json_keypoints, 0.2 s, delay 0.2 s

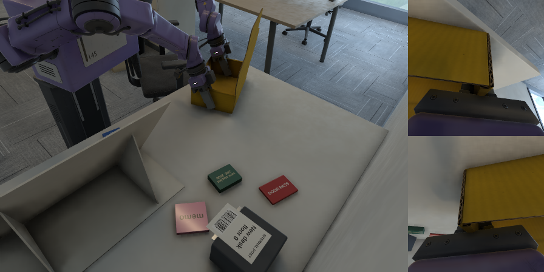R 473 107 24, 45 4 -89, -17 98 -5, 15. L 434 340 23, 43 8 -90, -16 99 1, 13. Base. Camera 775 -587 596, -30 65 -70, 88 47 5
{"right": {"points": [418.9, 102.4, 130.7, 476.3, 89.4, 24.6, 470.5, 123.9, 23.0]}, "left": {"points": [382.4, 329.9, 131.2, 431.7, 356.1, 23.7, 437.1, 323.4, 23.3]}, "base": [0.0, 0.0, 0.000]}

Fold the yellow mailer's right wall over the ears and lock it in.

{"right": {"points": [455.6, 55.1, 129.1, 513.6, 51.3, 23.3, 509.2, 77.4, 23.3]}, "left": {"points": [418.6, 286.4, 131.2, 473.1, 309.8, 26.1, 476.9, 285.3, 25.6]}}
